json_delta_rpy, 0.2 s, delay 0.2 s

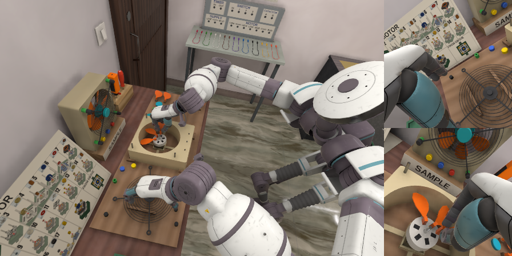R 813 -216 940, 3 -8 -100, 90 -44 6, 0, tips 21 45 153, 25 68 155, 9 55 78. L 863 164 1017, 0 0 -100, -94 34 0, 119, tips 22 14 152, 30 -130 154, 6 -130 154. Base. Camera 860 443 1697, -20 -64 -74, -98 17 11

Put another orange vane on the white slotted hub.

{"right": {"position": {"x": -0.4, "y": 0.6, "z": -5.3}, "rotation": {"roll": -0.2, "pitch": -0.1, "yaw": -0.7}}}
